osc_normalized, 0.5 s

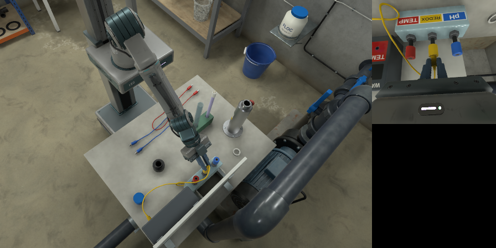R 724 -110 957, 71 0 -71, 0 100 0, 12. Base. Camera 834 -416 1867, -29 36 -88, 68 73 7

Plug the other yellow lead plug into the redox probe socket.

[0.000, 0.000, 0.000, 0.000, 0.000, 0.000, 0.29, 0.000, 0.000, 0.000]
